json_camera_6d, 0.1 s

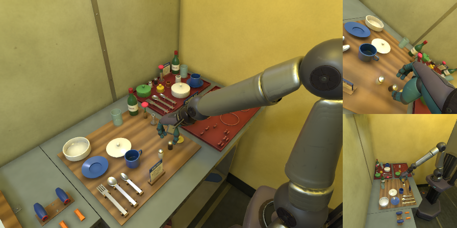R -10 92 840, -1 75 66, -74 -45 50, 41, tips 15 19 125, 24 74 126, 6 75 125, -10 40 66, -22 39 60. Base. Camera 707, 1 -74 -67
{"arm": {"position": [-0.010, 0.092, 0.840], "rotation": [-0.669, 0.490, -0.559, -0.743, -0.450, 0.495], "gripper": 0.041, "thumb": [0.015, 0.019, 0.125], "index": [0.024, 0.074, 0.126], "middle": [0.006, 0.075, 0.125], "ring": [-0.010, 0.040, 0.066], "little": [-0.022, 0.039, 0.060]}, "base": [0.000, 0.000, 0.000]}

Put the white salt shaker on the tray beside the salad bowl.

{"arm": {"position": [-0.037, 0.119, 0.820], "rotation": [-0.663, 0.498, -0.559, -0.748, -0.449, 0.488], "gripper": 0.041, "thumb": [0.016, 0.019, 0.125], "index": [0.024, 0.074, 0.126], "middle": [0.006, 0.075, 0.125], "ring": [-0.010, 0.040, 0.066], "little": [-0.021, 0.039, 0.059]}, "base": [0.000, 0.000, 0.000]}
